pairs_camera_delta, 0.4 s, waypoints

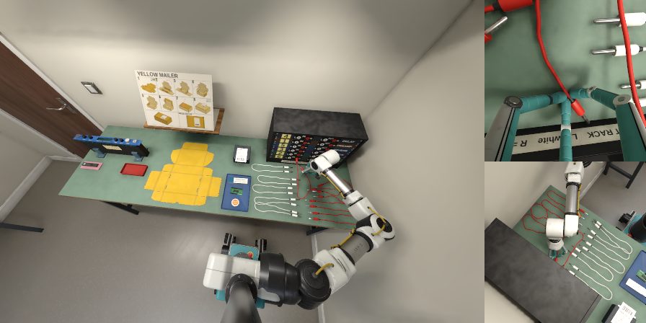R 450 74 1147, -7 31 95, -76 -63 15, 4, tips 0 -4 200, 12 7 200, -5 4 201. Base. Camera 1862, -1 -51 -86

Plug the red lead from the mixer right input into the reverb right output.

position x=+12 y=+0 z=-37 rotation rx=+0.6 ry=+6.3 rz=-0.5 grip=+39 thumb thumb_x=+0 thumb_y=+27 thumb_z=-13 index index_x=-34 index_y=-20 index_z=-17 middle middle_x=+34 middle_y=-21 middle_z=-20 | base forward=+0 left=+0 turn_left=+0.0
